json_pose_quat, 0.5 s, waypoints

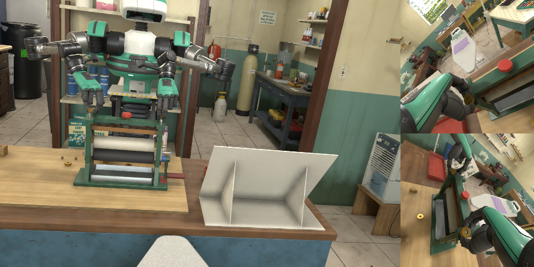R 546 -130 278, 1 -1 -100, 60 80 -1, 20, tips 14 30 124, 24 65 125, 6 64 124, -10 40 61, -21 39 55. L 544 120 280, 0 0 -100, -100 -8 0, 20, tips 16 -29 124, 24 -64 125, 6 -63 124, -10 -40 61, -21 -40 55. Base. Camera 1789 88 630, -94 14 -31, 11 99 12
{"right": {"position": [0.546, -0.130, 0.278], "rotation": [0.006, 0.317, 0.948, -0.005], "gripper": 0.020, "thumb": [0.014, 0.030, 0.124], "index": [0.024, 0.065, 0.125], "middle": [0.006, 0.064, 0.124], "ring": [-0.010, 0.040, 0.061], "little": [-0.021, 0.039, 0.055]}, "left": {"position": [0.544, 0.120, 0.280], "rotation": [0.002, -0.736, 0.677, -0.001], "gripper": 0.020, "thumb": [0.016, -0.029, 0.124], "index": [0.024, -0.064, 0.125], "middle": [0.006, -0.063, 0.124], "ring": [-0.010, -0.040, 0.061], "little": [-0.021, -0.040, 0.055]}, "base": [0.000, 0.000, 0.000]}

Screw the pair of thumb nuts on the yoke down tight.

{"right": {"position": [0.547, -0.128, 0.280], "rotation": [0.004, 0.743, 0.669, 0.001], "gripper": 0.004, "thumb": [0.018, 0.044, 0.120], "index": [0.023, 0.058, 0.123], "middle": [0.006, 0.056, 0.122], "ring": [-0.010, 0.041, 0.058], "little": [-0.021, 0.041, 0.051]}, "left": {"position": [0.545, 0.120, 0.281], "rotation": [0.000, -0.305, 0.952, 0.000], "gripper": 0.005, "thumb": [0.016, -0.041, 0.121], "index": [0.023, -0.057, 0.123], "middle": [0.006, -0.060, 0.123], "ring": [-0.010, -0.041, 0.057], "little": [-0.021, -0.041, 0.052]}}
